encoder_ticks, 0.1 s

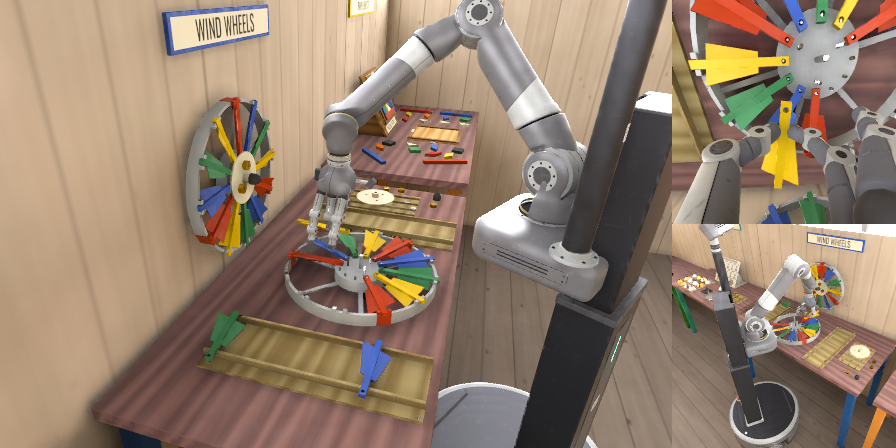R joints 9 37 45 110 -49 54 -73, 517 242 929, 0 3 -100, -39 92 3, 7, tips 0 -17 175, 30 97 176, 0 14 177, -30 94 176. Torso joints 770. Base. Camera -291 1059 1520, 63 -63 -46, -70 -71 2
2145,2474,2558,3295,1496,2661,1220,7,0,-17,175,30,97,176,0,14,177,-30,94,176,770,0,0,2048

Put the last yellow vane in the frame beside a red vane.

2120,2493,2608,3305,1453,2672,1109,0,0,5,165,30,98,176,0,-16,160,-30,94,176,770,0,0,2048
